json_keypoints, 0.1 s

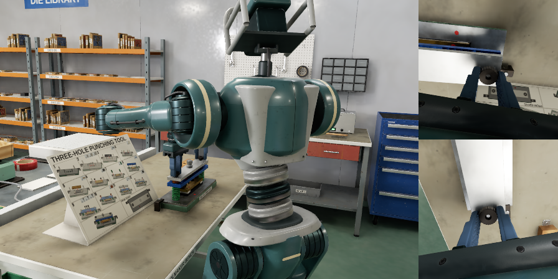R 611 -114 142, 0 0 -100, 68 73 0, 29. L 443 84 142, 0 0 -100, -54 84 0, 28. Base. Camera -782 631 561, 85 -48 -21, -49 -87 2
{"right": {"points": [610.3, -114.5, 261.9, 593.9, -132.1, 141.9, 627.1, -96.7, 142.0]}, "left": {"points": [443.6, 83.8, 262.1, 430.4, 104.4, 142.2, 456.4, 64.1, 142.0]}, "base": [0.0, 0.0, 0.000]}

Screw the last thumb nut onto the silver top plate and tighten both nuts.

{"right": {"points": [610.2, -114.7, 261.2, 600.9, -117.7, 141.2, 620.0, -111.6, 141.2]}, "left": {"points": [443.6, 83.7, 261.1, 441.9, 93.7, 141.1, 443.3, 73.8, 141.1]}}
